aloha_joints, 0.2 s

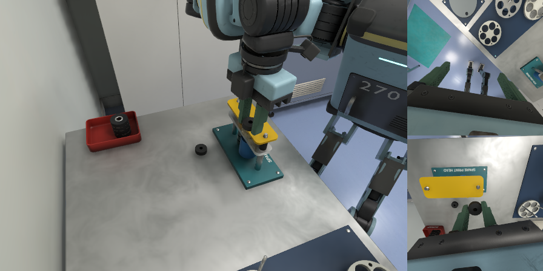R joints 137 43 -85 101 -75 103 -101, 496 -214 161, 0 0 -100, 32 95 0, 28. L joints 151 30 -96 95 -62 98 -115, 483 130 216, 0 0 -100, 0 -100 0, 110. Torso joints 364. Base. Camera 837 -53 491, -55 -44 -71, -63 77 1
[2.643, 0.528, -1.671, 1.658, -1.086, 1.706, -2.001, 1.00, 2.383, 0.755, -1.486, 1.771, -1.310, 1.800, -1.765, 0.26, 0.364, 0.000, 0.000, 0.000]

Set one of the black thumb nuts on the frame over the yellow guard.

[2.643, 0.528, -1.671, 1.658, -1.086, 1.706, -2.001, 1.00, 2.367, 0.747, -1.457, 1.818, -1.304, 1.803, -2.162, 0.00, 0.364, 0.000, 0.000, 0.000]
